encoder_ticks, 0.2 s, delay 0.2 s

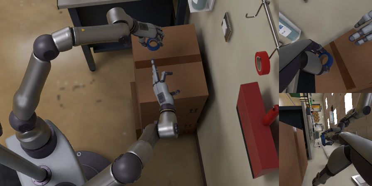R joints -14 48 103 -62 -49 -29, 651 78 972, 74 47 -49, -23 85 47, 106, tips 17 -12 136, 31 135 127, 6 170 111, -14 75 133. L joints -5 32 77 -18 37 -4, 646 266 1004, 0 0 -100, -97 25 0, 53, tips 12 -43 137, 28 -111 138, 6 -113 140, -19 -129 130. Camera 282 -422 2342, 15 34 -93, 89 -46 -2
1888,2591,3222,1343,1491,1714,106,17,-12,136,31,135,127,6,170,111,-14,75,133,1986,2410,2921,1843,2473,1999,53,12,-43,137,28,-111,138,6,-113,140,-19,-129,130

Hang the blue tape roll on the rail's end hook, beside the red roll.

1874,2670,3166,1388,1427,1661,106,16,-12,136,30,135,128,5,170,111,-14,75,133,1986,2410,2920,1844,2474,1997,38,16,-72,125,27,-98,141,5,-93,140,-19,-129,130
